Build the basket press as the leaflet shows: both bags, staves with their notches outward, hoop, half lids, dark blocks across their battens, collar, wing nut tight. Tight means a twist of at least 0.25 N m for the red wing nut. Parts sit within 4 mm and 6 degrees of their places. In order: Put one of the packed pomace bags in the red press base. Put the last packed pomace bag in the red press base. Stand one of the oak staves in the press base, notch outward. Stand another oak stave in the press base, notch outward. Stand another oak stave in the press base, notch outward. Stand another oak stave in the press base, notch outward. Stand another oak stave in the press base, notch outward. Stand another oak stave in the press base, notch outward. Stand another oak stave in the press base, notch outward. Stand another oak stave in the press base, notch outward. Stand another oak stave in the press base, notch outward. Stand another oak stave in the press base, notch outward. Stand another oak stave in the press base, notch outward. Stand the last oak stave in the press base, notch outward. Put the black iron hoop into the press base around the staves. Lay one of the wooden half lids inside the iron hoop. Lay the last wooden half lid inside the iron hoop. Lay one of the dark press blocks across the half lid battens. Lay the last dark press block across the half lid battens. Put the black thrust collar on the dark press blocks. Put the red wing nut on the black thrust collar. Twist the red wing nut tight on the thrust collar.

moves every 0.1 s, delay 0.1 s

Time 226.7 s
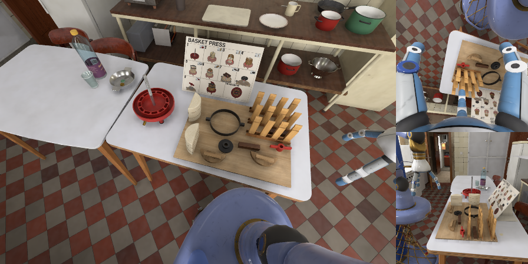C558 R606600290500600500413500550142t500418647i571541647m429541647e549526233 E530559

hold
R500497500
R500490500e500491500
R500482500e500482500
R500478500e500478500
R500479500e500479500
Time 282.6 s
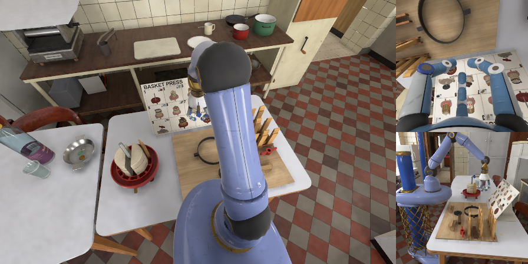C554 R505650387501600502414500551025t500479646i518510647m482511647e512543318 E487554

R552507526500527501500
R552507525500527501500
R551507525501526500500
R549507524500525500500
R547506523500524501500
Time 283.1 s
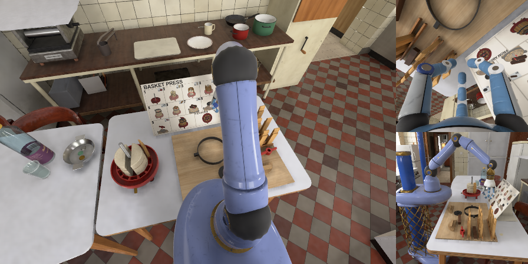C554 R533654401501600500451500587025t500479646i518510647m482511647e520551330 E487554

R539505519501520501500
R527504513501514500500
R513506507500508499500
R504508503
R501507500501500500500
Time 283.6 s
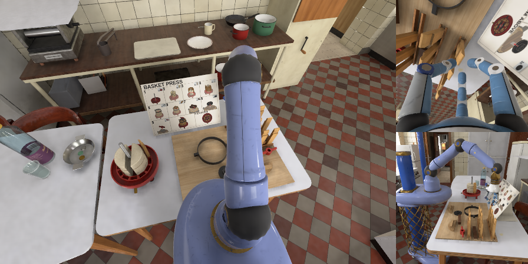C554 R549658409500600499477501597025t500479646i518510647m482511647e527560339 E487554

hold
R500501500
R499501500
hold
hold
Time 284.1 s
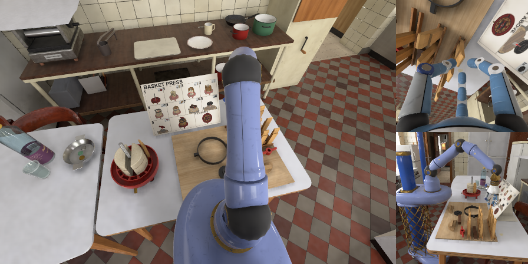C554 R549659409500600500477500597025t500479646i518510647m482511647e527561340 E487554

hold
R501508499e496504503
R501515499e496507505
R500517499e499507505
R500516499e501507505
R500510500
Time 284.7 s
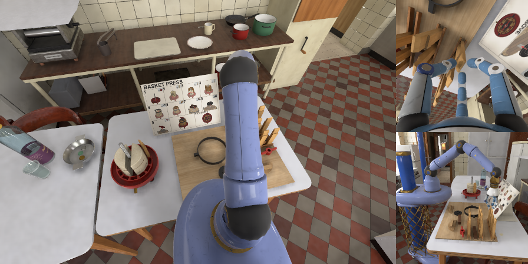C554 R549665408500600500477500597025t500479646i518510647m482511647e526563341 E487554

hold
hold
Rt500502500i498499500m502498500
Rt500504500i496498500m504497500
Rt500504500m504497500
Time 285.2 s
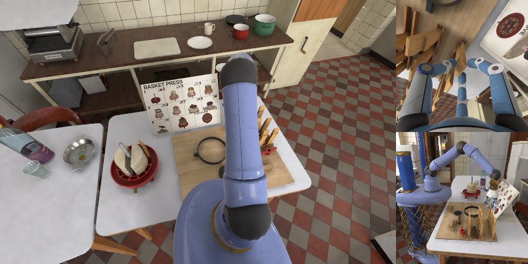C554 R549667409500600500477500597024t500480646i517510647m483510647e526564342 E487554

Rt500504500i496498500m505497500
Rt500504500i496497500m505498500
Rt500504500i496497500m505497500
Rt500499500i495497500m501499500
Ri495497500
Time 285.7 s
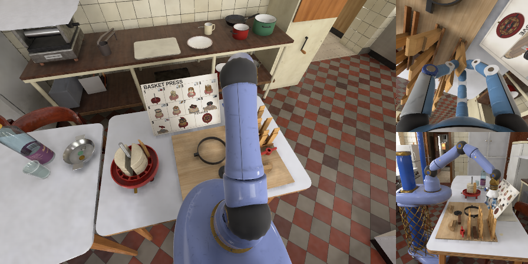C554 R549667409500600500477500597012t500485647i512507647m489507647e526564342 E487554

Ri494496499m499500499
Rt500504499i497498498m504497498
Rt500510496i492495494m511494494
Rt500515493i487491490m517490490
Rt500515492i486489489m515490490
